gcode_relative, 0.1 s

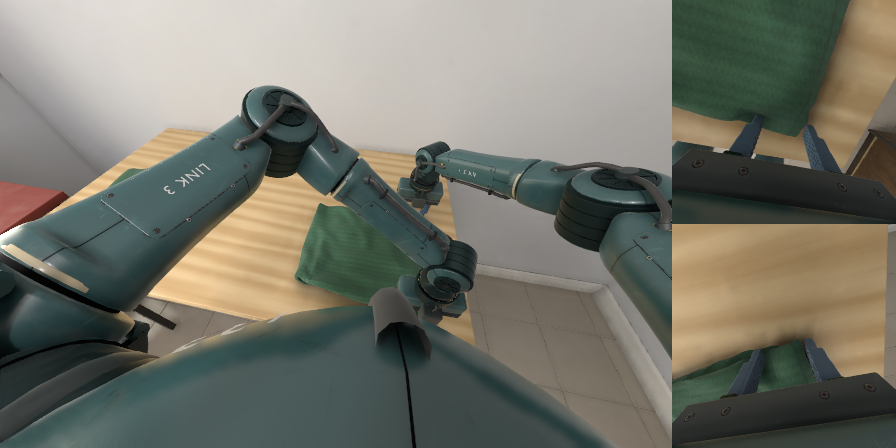R 610 -109 22, 10 0 -100, 1 -100 0, 57. L 302 -120 28, 1 -3 -100, 1 -100 3, 56. Base. Head 12 50. Camera 104 16 526, 63 13 -77, 21 -98 0

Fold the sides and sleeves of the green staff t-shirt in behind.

T1 G91 G1 X-0.4 Y-0.1 Z-2.2
T2 G91 G1 X-0.2 Y0.5 Z-2.1 A0.3 B0.0 C0.0 S55.9
